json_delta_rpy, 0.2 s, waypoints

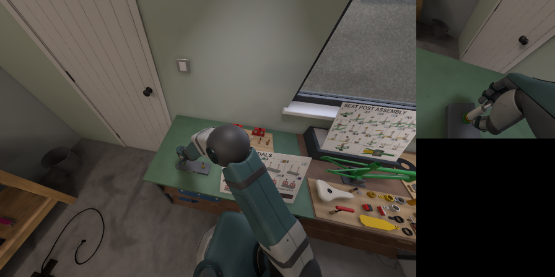R 336 530 100, 0 3 -100, 50 87 3, 25, tips 15 27 125, 24 67 125, 6 67 125. Base. Head 25 52. Camera 8 205 858, 56 26 -79, 42 -91 0

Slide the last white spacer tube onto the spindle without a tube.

{"arm": {"position": {"x": 0.4, "y": -0.6, "z": 13.8}, "grip": 0.31, "thumb": {"thumb_x": 0.0, "thumb_y": -2.2, "thumb_z": 0.0}, "index": {"index_x": 0.0, "index_y": 3.0, "index_z": 0.0}, "middle": {"middle_x": 0.0, "middle_y": 2.0, "middle_z": 0.0}}, "base": {"forward": -0.1, "left": 0.0, "turn_left": 0.0}}
